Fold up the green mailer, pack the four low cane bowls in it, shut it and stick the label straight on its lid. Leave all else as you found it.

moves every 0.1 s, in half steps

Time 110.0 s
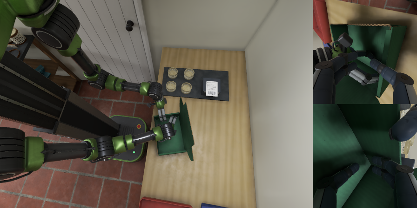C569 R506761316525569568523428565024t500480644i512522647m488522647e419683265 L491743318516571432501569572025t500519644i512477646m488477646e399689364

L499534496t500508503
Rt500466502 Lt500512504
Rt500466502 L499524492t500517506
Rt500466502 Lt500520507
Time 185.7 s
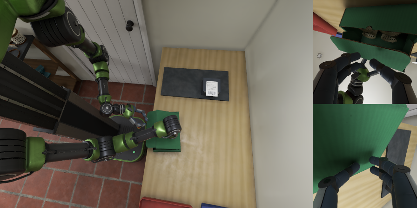C569 R503734306501584554501446584019t500481646i512517646m488517647e421682265 L463725305576542451543524587018t500518645i512483646m488483646e395681400

L519536481500504500500
L520542497499502492500
L522542499500502486500
L526540500499500482500
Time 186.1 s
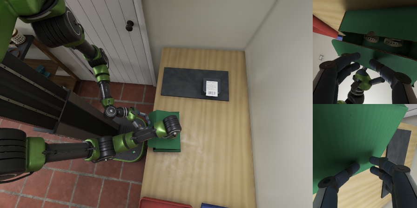C569 R503734306501584554501446584019t500481646i512517646m488517647e421682265 L466732303576540449546523586017t500517645i512483646m488483646e394683396

L530534499499500482500t500502501
L534528499499500482500
L526520498
Rt500497501 L514510498501500492500t500503501
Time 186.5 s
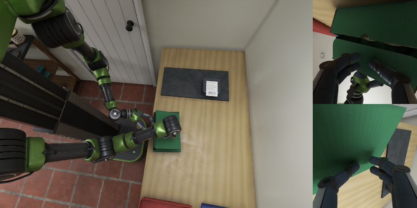C569 R503734306501584554501446584020t500480646i512517646m488517647e421682265 L471737303580532449548519586016t500516645i512483646m488483646e393684392

Rt500498501 L506504499t500504501
Lt500505502
Rt500499501
Lt500506502
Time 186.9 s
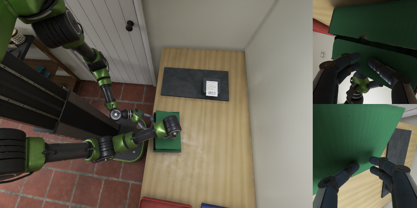C569 R503734306501584554501446584020t500480646i512517646m488517647e421682265 L472737303580531449548518586016t500516645i512483646m488483646e393684392

Lt500506502
Rt500499500 Lt500507502
R496504501 L498504500
R492508501t500499500 L496512501500500498500t500507502
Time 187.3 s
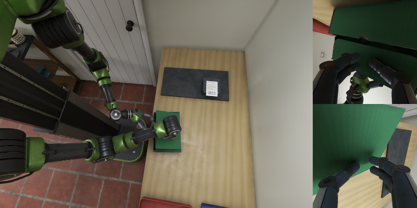C569 R503734306501584554501446584019t500481646i512517646m488517647e421682265 L472737303580531449548518586017t500517645i512483646m488483646e393684392

R490512500t500499500 L494522501t500507502
R488514500 L494528501499498496500
R488512500 L486520502
L471504509
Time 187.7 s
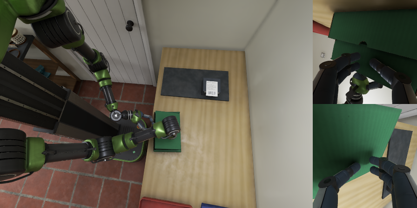C569 R502736306501584554501446584017t500482645i512517646m488517647e420682264 L471741303581529449548517586019t500519646i512483646m488483646e394685390

L457488513
R494504501 L448480516
R494508499 L455480513t500498499
R491516497t500496501 Lt500495498
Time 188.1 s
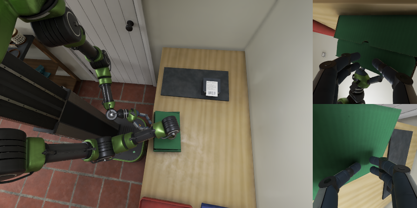C569 R502736306501584554501446584017t500483645i512517646m488517647e419683264 L464739305581529449548517586023t500523647i512483646m488483646e397683395

R487524494t500496502
R487530494t500495502
R487530494t500494502 Lt500499500
R489530496t500493502
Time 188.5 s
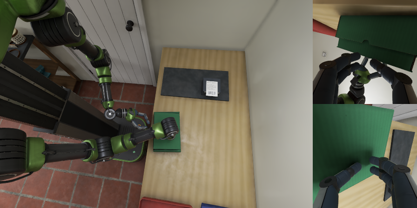C569 R500740305501584554501446584015t500485645i512517646m488517647e418683264 L463738306581529449548518586019t500519645i512483646m488483646e398683396

R491528497t500492502
R493526497t500492503
R496518499
Rt500493502
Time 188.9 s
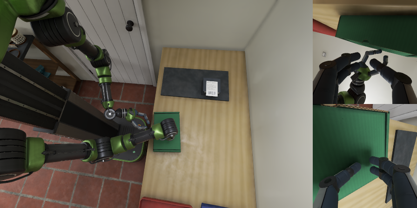C569 R500743305501584554501446584016t500484645i512517646m488517647e417683264 L463738306581529449548517586019t500519645i512483646m488483646e398683396

R496510499t500491503
hold
Rt500489503
hold
R496502501t500494502 L497494505498498500500t500504500i500496500m500496500
R496482501t500502500i500496499m500496499 L493472521485484496500
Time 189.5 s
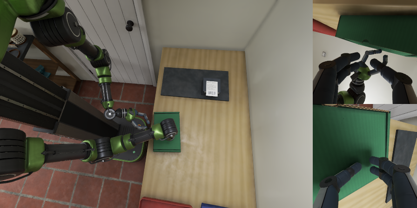C569 R500743305501584554501446584015t500485645i512517646m488517647e417684264 L462738306581529450547518586022t500520645i512481646m488482646e398683396

R497456492500498500500t500510496i500491497m500491497 L494454539470470491500t500503500
R497424466499500496500t500517492i500486495m500486495 L510448549460458488500
R498410434499500492500t500515493 L534458547455454485500
R496426397498500488500t500491504i500505503m500505503 L559472541453452485500m500499500
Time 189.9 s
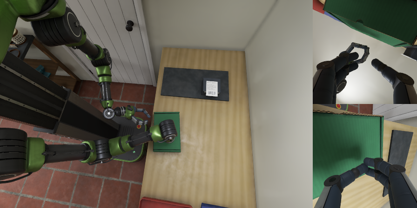C569 R499732299503584554500446584000t500498639i512506643m488506643e415684262 L466730314593514465529535589026t500522645i512479646m488479646e399683397

R496450373498500488500 L578484534453450485500
R496470359496500488500 L588490533453450487500
R497478355496502488500 L594492530453452487500
R499480354496502488500 L594492532453452487500
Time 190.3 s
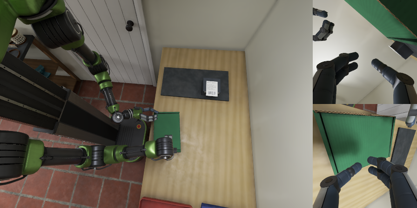C569 R499727276509585552497448585012t500485645i512514647m488514647e410686256 L481728320599500490508558581026t500522645i512479646m488479646e394686387

R497480355496502486500m500501500 L594492532453452487500
R498478357494500487500 L594492532453452487500
R495480367494500489500 L594492534453452487500
R496486408 L593492536453452487500
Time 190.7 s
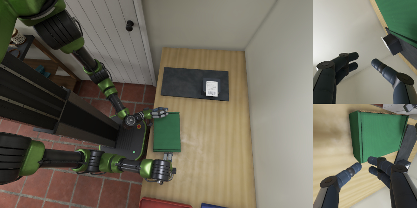C569 R499723252515585550493450586012t500485645i512514647m488515647e406687252 L497727326598494519493577563026t500522645i512479646m488479646e396689373

L590492543453452487500
R500498486 L588492547453452487500
L587492551453454487500
L589492551453454487500
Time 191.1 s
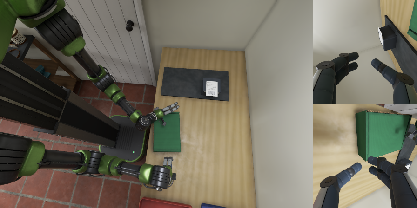C569 R499723249515585550493451587012t500485645i512514647m488515647e406687250 L512726334589495546486592537026t500522645i512479646m488479646e404689361

L589492551453452487500
L589492549453452487500
L589490549453452487500
L589490551453454487500
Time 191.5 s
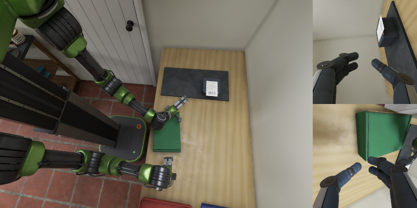C569 R499723248515585550493451587012t500485645i512514647m488515647e406687250 L527725342573505569487599507026t500522645i512479646m488479646e417688352

L582490548458456488500
R496498503500500498500 L556492536470470491500
L527496518
L507498507494496499500
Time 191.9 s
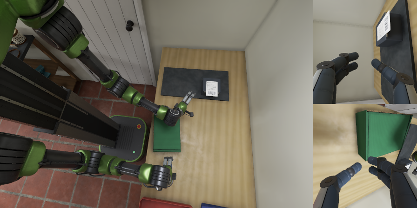C569 R499723249516585549493451587012t500485645i512514647m488515647e406687251 L536724348561513578492599489026t500522645i512479646m488479646e429684348

hold
R498498500
hold
hold
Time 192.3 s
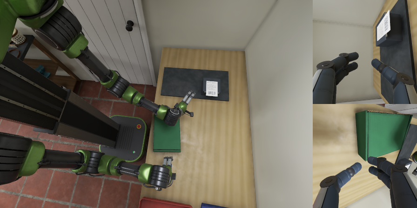C569 R499723249516585549493451587012t500485645i512514647m488515647e406687251 L536724348561514578491599489026t500522645i512479646m488479646e429684348

L498500500
R500500502 L498500500
hold
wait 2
B501500500
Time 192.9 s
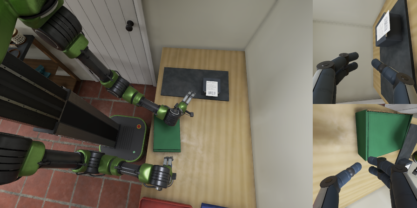C569 R499723249516585549493451587012t500485645i512514647m488515647e406687251 L536724348561514578491599489026t500522645i512479646m488479646e429684348

B508500500
B520500500
B533500500
B542500500
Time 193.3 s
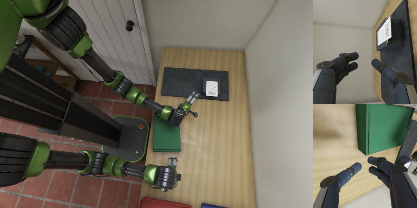C569 R507723247517585549493451587012t500485645i512514647m488515647e413687249 L544724347561514578492599489026t500522645i512479646m488479646e437684347

B546499500
B544499500
B536499500
B524500500
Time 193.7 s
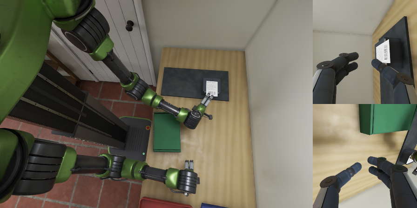C569 R527724244516585550493451587012t500485645i512514647m488515647e431687246 L564725343561514578491599489026t500522645i512479646m488479646e454684344

B511500500
hold
hold
hold
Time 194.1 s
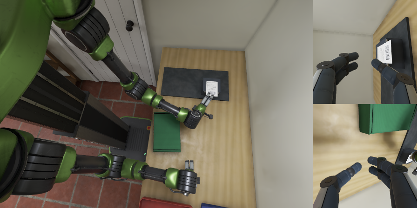C569 R526723244516585549493451587012t500485645i512514647m488515647e433687246 L563724343561514578492599489026t500522645i512479646m488479646e456684344

hold
hold
hold
hold
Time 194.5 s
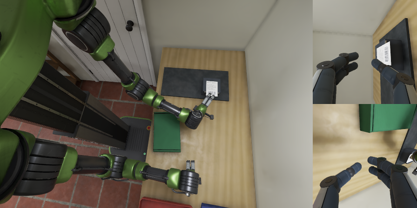C569 R527724244516585550493451587012t500485645i512514647m488515647e434687246 L564725343561514578491599489026t500522645i512479646m488479646e457684343

hold
hold
hold
hold
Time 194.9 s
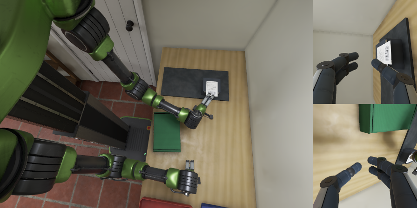C569 R526723244516585549493451587012t500485645i512514647m488515647e433687246 L563724343561514578491599489026t500522645i512479646m488479646e457684344

hold
L501528506
L502556510
L502580514
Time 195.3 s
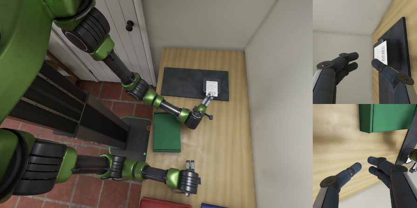C569 R527723244516585549493451587012t500485645i512514647m488515647e433687246 L564730344561514578491599489026t500522645i512479646m488479646e458684343

L504586515
L507584517
L511576520
L517554528
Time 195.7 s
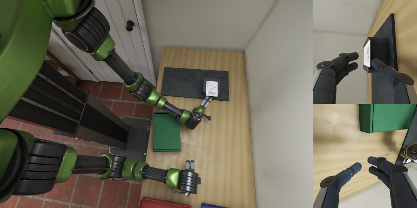C569 R527723244516585549493451587012t500485645i512514647m488515647e433687246 L566744347561513578492599490026t500522645i512479646m488479646e463682341

L522534535
L527514540
L529504540
L526500538
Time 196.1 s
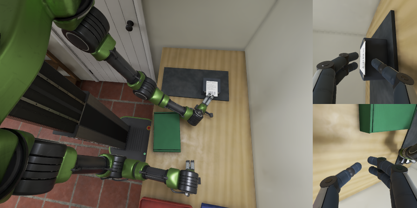C569 R527723244516585549493451587012t500485645i512514647m488515647e433687246 L570747353561514578492599489026t500522645i512479646m488479646e468680342

L523500533
L516498522
hold
hold
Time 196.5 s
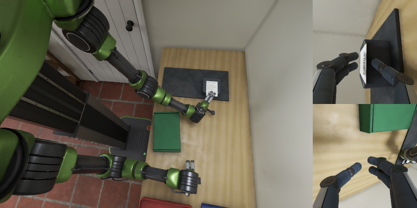C569 R527723244516585549493451587012t500485645i512514647m488515647e433687246 L573747356561514578491599489026t500522645i512479646m488479646e471679343

L496498503
hold
hold
Lt500495500i500505500m500504500
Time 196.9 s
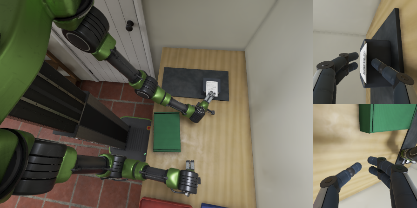C569 R527723244516585549493451587012t500485645i512514647m488515647e433687246 L573747357561514578491599489026t500522645i512479646m488479646e470679343

hold
Lt500495500m500504500
Lt500495500i500505500m500504500
Lt500495500i500505500m500504500
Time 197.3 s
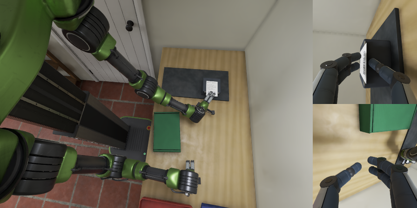C569 R527723244516585549493451587012t500485645i512514647m488515647e433687246 L573747357561514578491599489014t500516645i512485647m488484646e470679343

Lt500495500i500505500m500504500
Lt500495500i500505500m500504500
Lt500495500i500505500m500504500
Lt500495500i500505500m500504500
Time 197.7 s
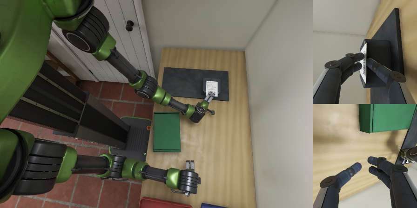C569 R527723244516585549493451587012t500485645i512514647m488515647e433687246 L573747357561514578491599489003t500509645i512491647m488488646e470679343

Lt500495500i500505500m500505500
Li500505500m500505500
Lt500500499i500500499m500505500
Lt500498499i500502499m500501500
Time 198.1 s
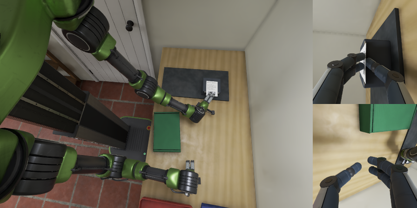C569 R527723244516585549493451587012t500485645i512514647m488515647e433687246 L573747357561514578491599489000t500508646i512492647m488493647e470679343

Lt500493497i500506498m500503499
Lt500488495i500509497m500506497
Lt500486493i500511495m500509495
L498492500
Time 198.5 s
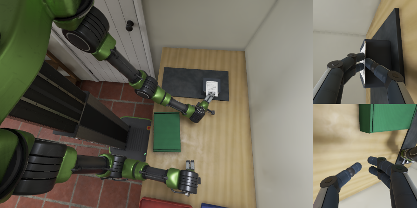C569 R527723244516585549493451587012t500485645i512514647m488515647e433687246 L573747357561514578491599489000t500506645i512493647m488493646e470679343

L498482500t500487494i500512495m500508496
L497468494i500511495
L496460488m500509496
L495452479
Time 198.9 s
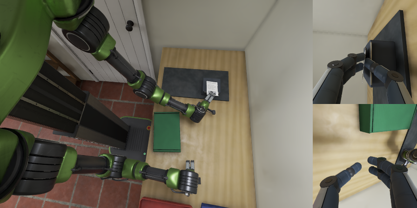C569 R527723244516585549493451587012t500485645i512514647m488515647e433687246 L573742355561514578491599489000t500505645i512493647m488493646e468680343

L494448473
L494440462
L493434455
L472442448500510500500
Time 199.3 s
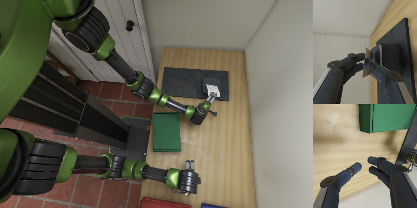C569 R527723244516585549493451587012t500485645i512514647m488515647e433687246 L572732349561514578491599489000t500505645i512493647m488493646e465681343

L436458441500528498500
R486500516500496502500 L404474440498544498500
R464504544501492504500 L385482439498552498500
R446510571501486506500 L379484440498554498500
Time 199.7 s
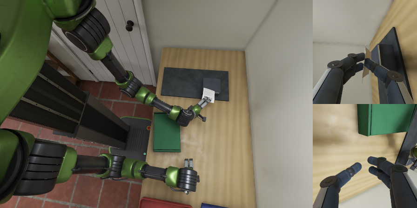C569 R524724248514585550491451587012t500485645i512514647m488515647e432687247 L558728338577515561489599489000t500505645i512493647m488493646e446687349

R438514585501484508500 L379486440499554496500
R437516589502482510500 L381488440497556496500
R437516589502482510500 L383488439497556496500
R437516589502480510500 L385490439498556498500
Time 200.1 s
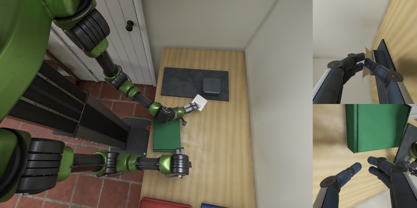C569 R514727263504586551485450585012t500485645i512514647m488515647e425689249 L538726328593515534487599492000t500505645i512493647m488493646e425689363

R435516587502480510500 L385494439498556498500
R444510571501484508500 L383500439498556498500
R464506544 L383508439497556496500
R485502521 L385512439497556496500
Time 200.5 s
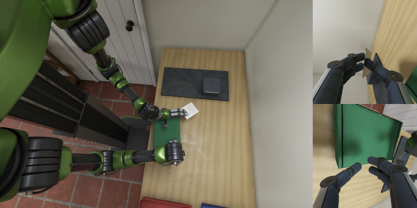C569 R505728274496586552480449584012t500485645i512514647m488515647e420689250 L519726317599514503486599495000t500505645i512493647m488493646e412685379

L387516439497556496500
R498500500 L387516437498556498500
L385516437498558498500
L385516437498558498500
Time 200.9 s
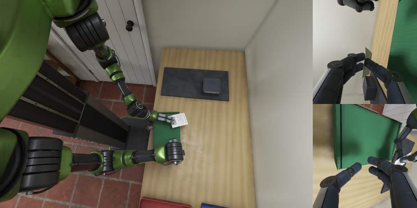C569 R505729274496585552480448583012t500485645i512514647m488515647e420689250 L500728306595513472486599498000t500505645i512493647m488493646e410680393

L385516439496558499500
L405514448498548498500
L440510467498530500500
hold
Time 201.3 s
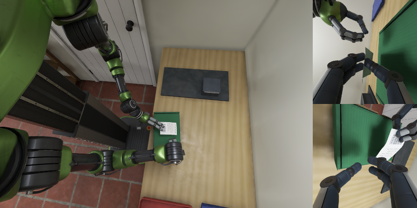C569 R505728274496585552480449583012t500485645i512514647m488515647e420689250 L486730298585512449486599500000t500505645i512493647m488493646e415677403

hold
L496502499500502500500
hold
hold
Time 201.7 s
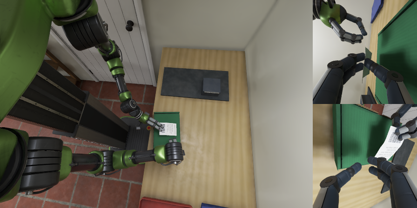C569 R505729274496585552480448583012t500485645i512514647m488515647e420689250 L486731298585512448486599500000t500505645i512493647m488493646e415677403

Lt500489495i500511495m500510495
hold
hold
hold
hold
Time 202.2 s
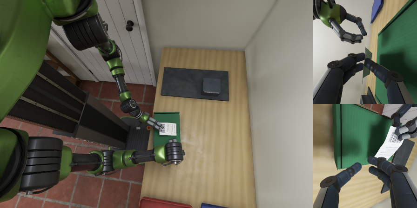C569 R505729274496585552480448583012t500485645i512514647m488515647e420689250 L486731298585512448486599500000t500506645i512494647m488493646e415677403

L498510500501500518500
R497500507 L498520500502500536500
R492506540 L496528499500500551500
R486512581 L494528499500500553500
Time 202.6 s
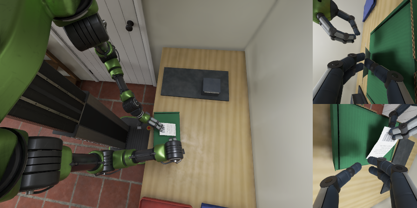C569 R505729277496585552480449583012t500485645i512514647m488515647e420689250 L486734298581529449467594501000t500506645i512494647m488493646e411677401

R483518612 L493528497498500553500
R482520618 L496528499500500555500
R487514587 L496530499500500555500
L496528499500502551500
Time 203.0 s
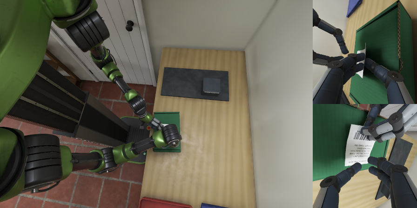C569 R503732294496586551480449584012t500485645i512514647m488515647e421689252 L485740298568552449440580501000t500506645i512494647m488493646e404679392

L497520496500502536500
L497510496
L498502498499500508500
hold
